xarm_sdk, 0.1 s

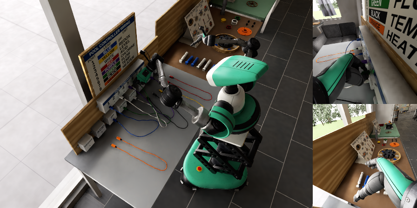R 492 -399 265, 71 1 -71, 1 -100 0, 96, tips 15 -12 123, 21 106 124, 4 106 125, -13 107 122, -28 104 102. L 671 139 213, 53 7 -85, 10 -99 -2, 0, tips 14 -39 123, 15 -61 125, 7 -45 63, -10 -43 56, -22 -41 51. Base. Camera -14 975 1353, 32 -52 -79, -85 -52 0
right.set_servo_cartesian([492.2, -398.7, 264.8, -179.8, -44.9, 0.1])
right.set_gripper_position(850)
right.move_thumb(15.0, -12.1, 123.0)
right.move_index(21.1, 105.7, 124.2)
right.move_middle(4.0, 106.4, 125.3)
right.move_ring(-12.5, 106.8, 121.6)
right.move_little(-28.2, 104.4, 102.2)
left.set_servo_cartesian([670.5, 139.1, 212.8, -178.7, -32.2, 5.2])
left.set_gripper_position(0)
left.move_thumb(13.5, -39.3, 123.1)
left.move_index(15.4, -61.2, 125.4)
left.move_middle(6.9, -44.8, 63.2)
left.move_ring(-10.1, -43.3, 56.1)
left.move_little(-21.9, -41.3, 51.0)
base.move(0.0, 0.0, 0.0)

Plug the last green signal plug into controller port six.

right.set_servo_cartesian([494.6, -399.4, 263.5, -179.7, -44.8, 0.1])
right.move_thumb(14.9, -12.0, 123.1)
right.move_index(21.1, 105.6, 124.3)
right.move_middle(3.9, 106.3, 125.3)
right.move_ring(-12.6, 106.7, 121.6)
right.move_little(-28.2, 104.3, 102.2)
left.set_servo_cartesian([676.1, 137.7, 210.3, -178.8, -32.2, 4.7])
left.move_thumb(22.3, -71.5, 105.9)
left.move_index(23.4, -24.7, 105.4)
left.move_middle(6.8, -44.8, 63.0)
left.move_ring(-10.2, -43.5, 55.8)
left.move_little(-21.5, -41.3, 51.0)
base.move(0.1, 0.0, 0.0)
